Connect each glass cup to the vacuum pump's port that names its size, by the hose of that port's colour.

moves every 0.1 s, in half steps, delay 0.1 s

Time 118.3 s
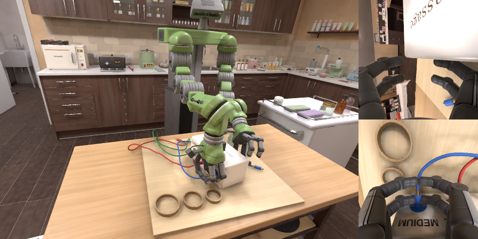C524 R529607369499600499456501590000t519494630i518507630m482510628r482489628e517553446 L569596381502546411483588545049t519532632i518467632m482467632r482532632e576580513

R494498500 L514498509
L524498513
L520498512t500500499
L507498507t500500498
hold
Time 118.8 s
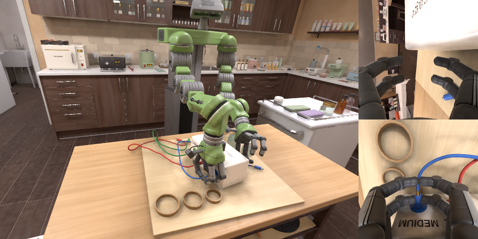C524 R529607369499600499456500590000t519494630i518507630m482510628r482489628e517553446 L572596383502545411481588544050t519533634i518467632m482467632r482532632e578582515

hold
hold
R500498503500500500500
hold
hold
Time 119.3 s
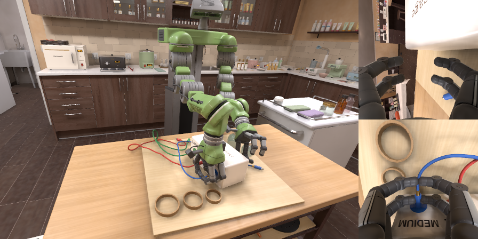C524 R529607369499600499456500590000t519494630i518507630m482510628r482489628e517553446 L572596383502545411481588544050t519533632i518467632m482467632r482532632e578581515

hold
R501498504
hold
hold
hold
hold
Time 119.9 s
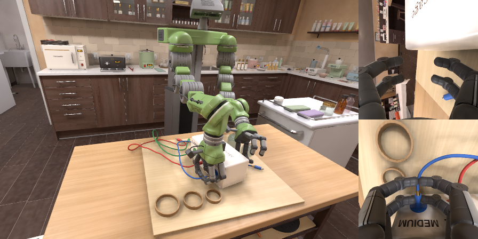C524 R529607369499600499456500590000t519494630i518507630m482510628r482489628e517553446 L572596383502545411481588544050t519533632i518467632m482467632r482532632e578581515

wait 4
Rt500520482i500469471m500471476r500530476 Lt500494498i500505498m500505498r500495498
Rt500509492i500483486m500483489r500518489 Lt500489498i500511498m500511498r500490498
Rt500494499i500503498m500501499r500500499 Lt500489499i500511499m500511499r500489499
R501498504t500488501i500511501m500508502r500493502 Li500511500m500511500r500489500
Rt499488501i500513501m500509502r500492502 Lt500496500i500505500m500505500r500495500
Ri500511501m500509502r500492502 Li500504500m500504500r500496500
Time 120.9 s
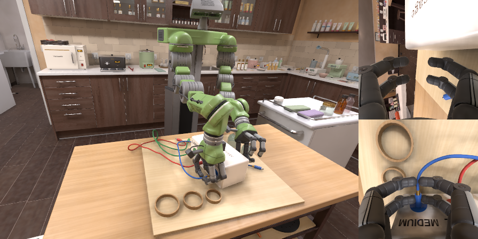C524 R529607369500600499456500590010t519486630i518512630m482514629r482486629e517553446 L572596383502546411481588544027t519522631i518479631m482479631r482521631e578581515

Rt500498500i500504500m500504501r500496501 Lt500499500
Rm500501500r500499500 Lt500498500
Ri500499500m500499500r500501500 Lt500500499i500504498m500504498r500496498
Ri500499500 Lt500494496i500512494m500512494r500488494
R497494503m500499500 L508490506497496500500t500499500i500499500m500499500r500501500
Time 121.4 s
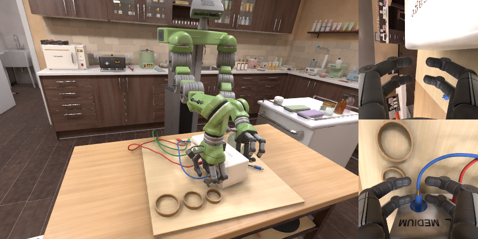C524 R529607369499600499456500590021t519482630i518519630m482519631r482481631e517553446 L572596383502545411481588544018t519519629i518485629m482485629r482515629e578581515

R493486501499500501500m500499500r500501500 L525474512494492500500i500497502m500497502r500503502
R484466498496502498500 L549462519493486501500
R479438495490502493500 L576458527490480501500
R483418497485502487500 L591460532487478501500
R494412503479504478500 L598470533487478498500i500499500m500499500
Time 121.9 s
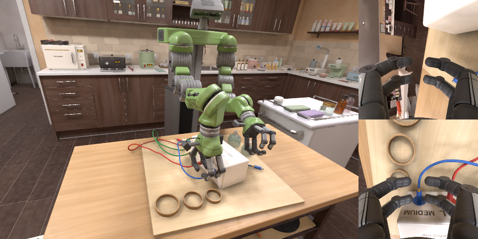C524 R526598367503600494457506590021t519482630i518518630m482518631r482482631e515551446 L585588387513540409476590536020t519518630i518483631m482483631r482517631e580584518

R511412512475506474500 L601478533489478497500
R524412522474506475500 L603482535490478498500
R529424525478504480500 L603486535490478498500
R525442523483502486500 L603490535492478497500
R517464514490502490500 L601490536493480498500
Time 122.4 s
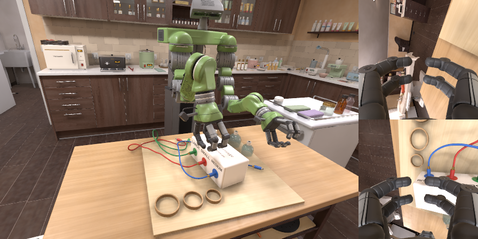C524 R531575371523593471466536587021t519482630i518518630m482518631r482482631e511556455 L616583397533530411471594521021t519519630i518482631m482482631r482517631e589590525

R507484507 L602490537493480498500
L601492539492480497500
L600492540492480497500
L601490542493480498500
L601490542492480500500
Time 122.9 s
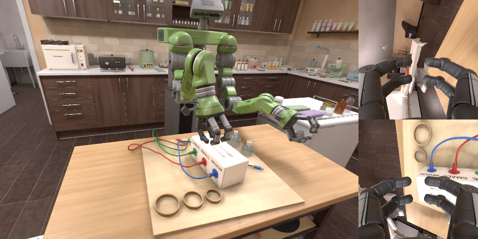C524 R532573371525592469467538586021t519482630i518518630m482518631r482482631e510557455 L644580407549524416470595509021t519519630i518482631m482482631r482517631e596593530

L600492543490480498500
L598492544493480498500
L588492540494482497500
L569492531496486498500
R500498503499500499500 L542496521497492500500
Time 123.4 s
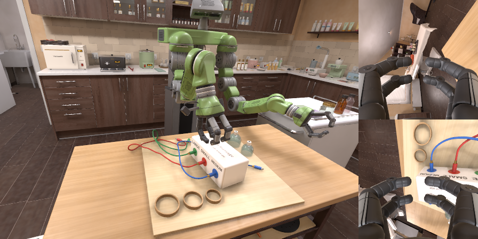C524 R532573371525592470467538587021t519482630i518518630m482518631r482482631e510557455 L668579417562518424470596498021t519519630i518482631m482482631r482517631e603593533

L518496510
hold
hold
hold
hold
R501498501 L500500503
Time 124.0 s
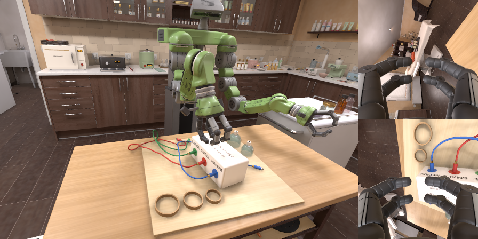C524 R532573371525592469467538586021t519482630i518518630m482518631r482482631e510557455 L670578418563518425471596498021t519519630i518482631m482482631r482517631e603593533

hold
hold
hold
R500492503 L500494503
R500480503e501478499 L500480503e500486497
R501464504e503466497 L500464503e502472496
